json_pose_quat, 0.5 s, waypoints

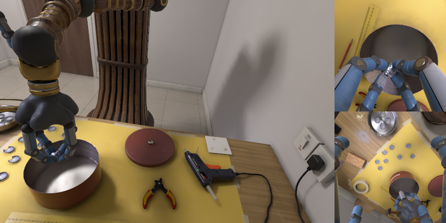R 790 -140 379, 0 0 -100, 0 100 0, 195, tips 0 -110 179, 109 0 179, 0 109 179, -109 0 179. L 917 101 132, 18 4 -98, -28 -96 -9, 21, tips 0 19 178, 21 0 178, 0 -21 178, -14 0 175. Camera 1242 381 559, -82 1 -58, -8 99 13
{"right": {"position": [0.790, -0.140, 0.379], "rotation": [0.001, 0.000, -1.000, 0.000], "gripper": 0.195, "thumb": [0.000, -0.110, 0.179], "index": [0.109, 0.000, 0.179], "middle": [0.000, 0.109, 0.179], "ring": [-0.109, 0.000, 0.179]}, "left": {"position": [0.917, 0.101, 0.132], "rotation": [0.032, -0.985, 0.146, -0.085], "gripper": 0.021, "thumb": [0.000, 0.019, 0.178], "index": [0.021, 0.000, 0.178], "middle": [0.000, -0.021, 0.178], "ring": [-0.014, 0.000, 0.175]}}

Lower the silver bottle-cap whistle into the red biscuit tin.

{"right": {"position": [0.791, -0.140, 0.379]}, "left": {"position": [0.918, 0.101, 0.070], "rotation": [0.031, -0.985, 0.146, -0.086], "gripper": 0.005, "thumb": [-0.001, 0.013, 0.175], "index": [0.016, 0.000, 0.176], "middle": [0.002, -0.015, 0.175]}}
